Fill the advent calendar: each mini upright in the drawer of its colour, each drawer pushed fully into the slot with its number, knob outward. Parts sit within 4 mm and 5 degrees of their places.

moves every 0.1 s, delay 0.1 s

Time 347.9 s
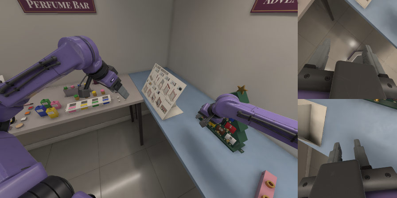C538 R567617358487584553580540455030e613561255 L466570350528588537580500440072e384559296

R465486542533468509500e506541503
R468487542533469507500e500546508
R470489541532472503500e493549513 Le500500500
R473491540530475501500
R476494537526479500500
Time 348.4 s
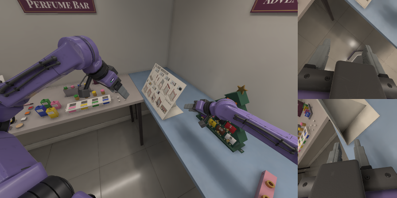C538 R553612375453554570583555514030e612579260 L466570350528588538580500440072e383559296

R480498533521484500500
R484501527514490500500
R488503521
R493503513
hold
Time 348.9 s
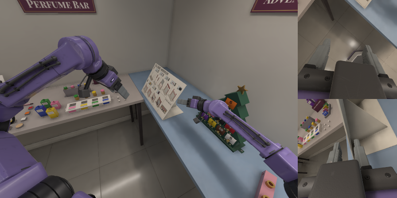C538 R547612386442541571579550536030e603590267 L466570350528588537580500440072e384559296

hold
hold
hold
R496503505
R492507511
R485511519
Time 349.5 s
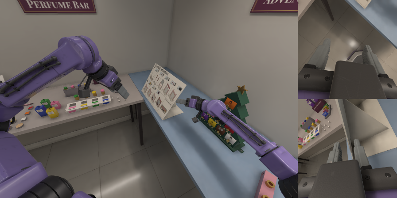C538 R546613388442540571579550536030e601591268 L466570350528588538580500440072e384559296

R482514524
R483513522
R487510516
R493505509
hold
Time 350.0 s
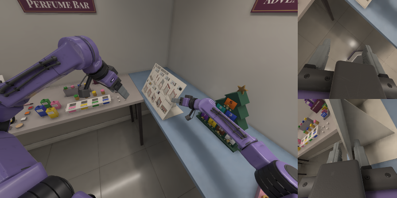C538 R540617396442540571579550536030e590593275 L466570350528588537580500440072e384559296

hold
hold
hold
R500500500500500500478
hold
hold
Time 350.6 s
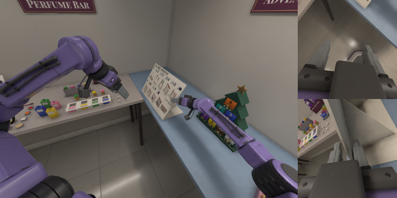C538 R539617396442540571579550536007e590593275 L466570350528588537580500440072e384559296

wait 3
R501500499
R503500494
R505500488
R510500477e529500482
R514500467e538500474
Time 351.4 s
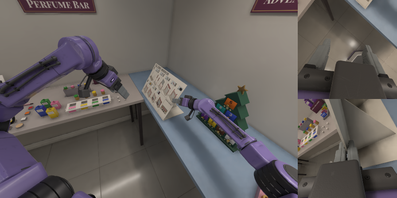C538 R540617394442540571579550536008e594593272 L466570350528588537580500440072e384559296

R517499459e542500469
R518499456
R518499456
R518499456
R517499457
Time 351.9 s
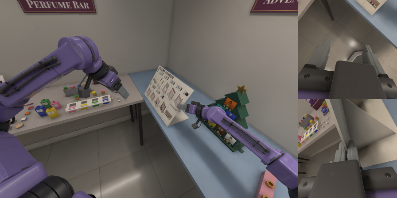C538 R547618378443540571579550536008e611591259 L466570350528588537580500440072e383559296

R518499456
R518499456e526496461
R518499456e523497461
R517499458e520498461
R517499459e517498462
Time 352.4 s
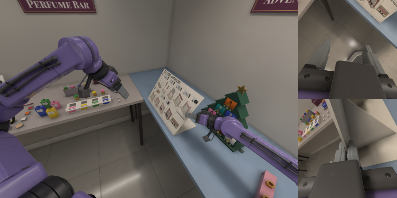C538 R555618360443540571579550536008e622589242 L466570350528588537580500440072e384559296

R515499463e514499464
R514498467e511498468
R511498473e508497474
R509499478e506498478
R506500484e504499484
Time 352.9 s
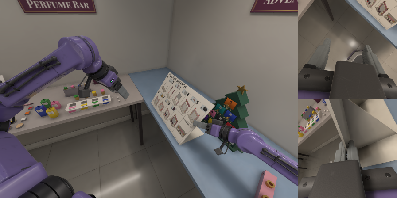C538 R561617346443540571579550536008e627588229 L466570350528588537580500440072e383559296

R504500490e502501490
R502499495
hold
R500499499
hold
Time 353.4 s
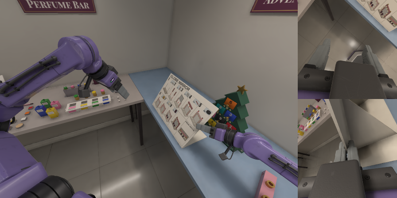C538 R562617342442540571579550536007e627588226 L466570350528588537580500440072e384559296

hold
R500499499500500499540
R500499499500500499540
R500500499500500500538
hold
hold
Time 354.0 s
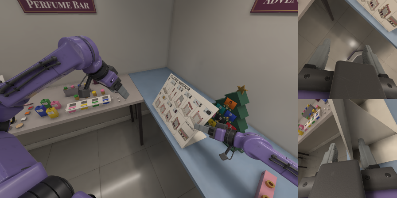C538 R562617342443541571579549536060e627588226 L466570350528588538580500440072e384559296

hold
R502499498
R504497495
R509493488
R515487479
